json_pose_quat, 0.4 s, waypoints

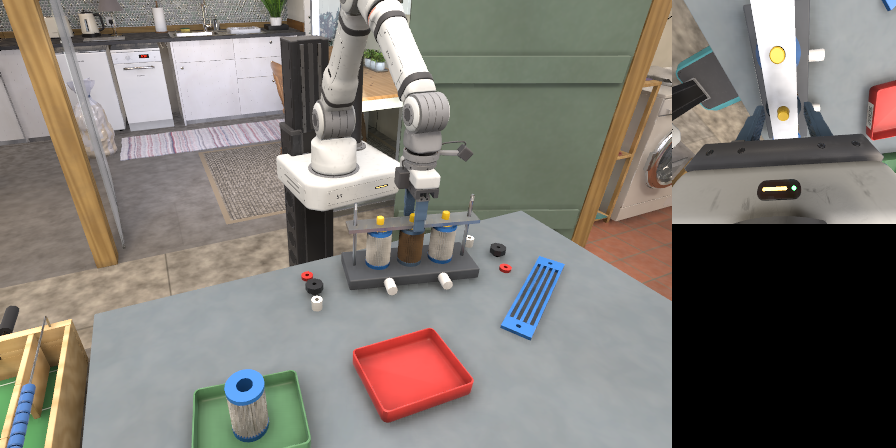R 575 -74 139, 0 0 -100, 95 -31 0, 56. Camera 1187 -577 583, -76 40 -51, 46 89 0
{"arm": {"position": [0.575, -0.074, 0.139], "rotation": [0.001, 0.810, 0.586, -0.002], "gripper": 0.056}}

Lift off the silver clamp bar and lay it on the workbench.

{"arm": {"gripper": 0.016}}
